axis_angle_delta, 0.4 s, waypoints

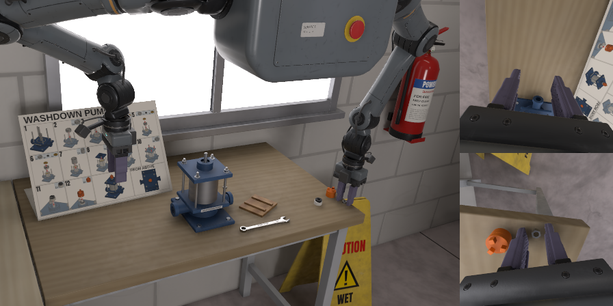R 235 -474 795, 0 0 -100, -95 -31 0, 28. L 312 269 988, 0 0 -100, 100 0 0, 50. Base. Camera -747 577 1570, 78 -47 -42, -48 -87 9

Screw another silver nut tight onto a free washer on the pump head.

right position: 0.1 0.0 -0.1; rotation: -0.32 -0.46 -0.83 0.1; gripper: 1.0
left position: 0.0 0.0 0.0
